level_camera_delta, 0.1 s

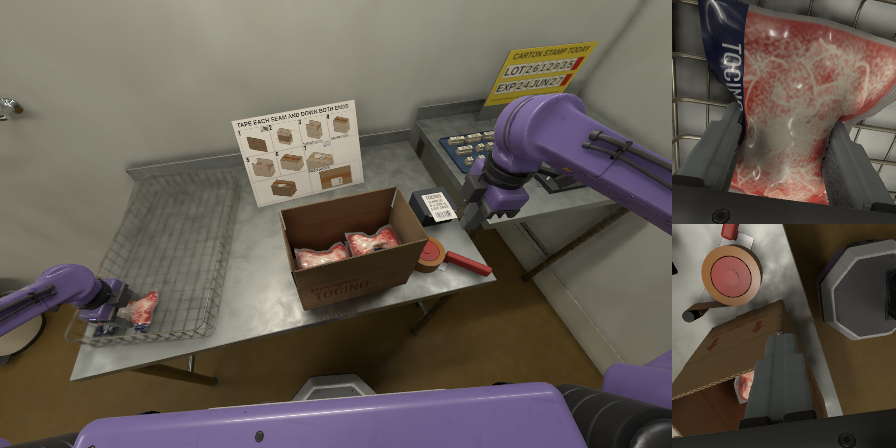R 262 406 299, 0 100 0, 7 0 -100, 0. L -569 713 219, 0 100 2, -8 -2 100, 58. Base. Head -4 54. Camera 733, 0 81 59, 100 0 0

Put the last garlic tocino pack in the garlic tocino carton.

R497500502500500500500 L499509498498500500494 B500500500
